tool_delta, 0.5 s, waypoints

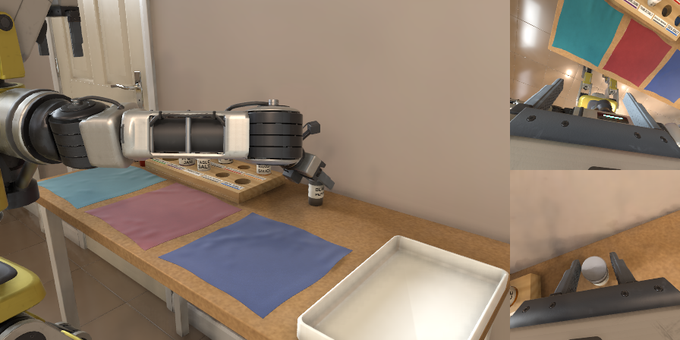R 162 366 964, 60 64 48, 62 0 -78, 54. L -447 51 977, 0 100 0, 87 0 -49, 110. Base. Camera 426, 0 33 94, 100 0 0

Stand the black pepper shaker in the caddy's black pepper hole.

R504499496500500500473 B500500500
